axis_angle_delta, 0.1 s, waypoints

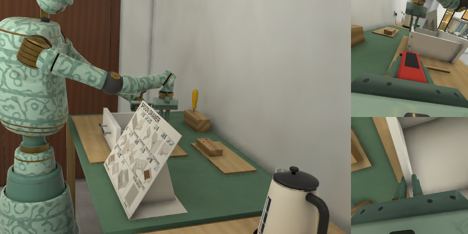R 591 -65 97, -3 -2 -100, -98 -20 3, 14. L 527 229 62, 21 -97 -13, -98 -21 2, 42. Base. Camera 379 -1788 644, 15 95 -28, 99 -13 7

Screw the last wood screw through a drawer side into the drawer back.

right position: -0.3 1.1 -0.3; rotation: 1.00 -0.07 0.05 0.5; gripper: 0.1
left position: 0.4 -1.7 -0.1; rotation: 0.54 -0.84 0.05 0.5; gripper: 3.2
base: 0.0 0.0 0.0
